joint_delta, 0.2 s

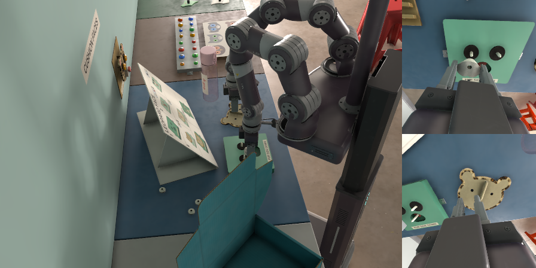R joints -26 37 38 82 0 23 -9, 418 -16 88, 0 0 -100, 57 -82 0, 26. L joints -8 21 53 122 2 -17 34, 237 168 77, 0 1 -100, 48 -88 -1, 53. Torso joints 877. Base. Camera -261 1121 1229, 44 -57 -70, -83 -56 -6

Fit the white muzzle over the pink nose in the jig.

R500500500500501500499500 L391492483498484527684499 B500500500
